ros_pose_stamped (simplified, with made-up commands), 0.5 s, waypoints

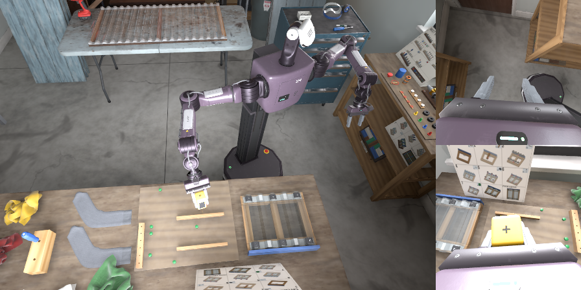R 424 -661 268, 66 -10 -75, -15 -99 -1, 42. L 356 386 205, 36 -11 -93, -34 -94 -1, 62. Base. Camera 868 -822 1404, -51 27 -82, 45 89 2
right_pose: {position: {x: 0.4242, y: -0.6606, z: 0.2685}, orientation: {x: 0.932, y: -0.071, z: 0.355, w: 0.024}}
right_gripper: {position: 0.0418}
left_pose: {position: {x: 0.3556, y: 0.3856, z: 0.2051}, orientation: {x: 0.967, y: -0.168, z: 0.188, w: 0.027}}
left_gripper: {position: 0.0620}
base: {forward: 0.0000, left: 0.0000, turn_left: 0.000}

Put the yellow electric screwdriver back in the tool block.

right_pose: {position: {x: 0.4126, y: -0.8186, z: 0.2697}, orientation: {x: 0.919, y: -0.163, z: 0.352, w: 0.061}}
right_gripper: {position: 0.0323}
left_pose: {position: {x: 0.3557, y: 0.3854, z: 0.2044}, orientation: {x: 0.967, y: -0.168, z: 0.188, w: 0.027}}
base: {forward: 0.0000, left: 0.0001, turn_left: 0.000}
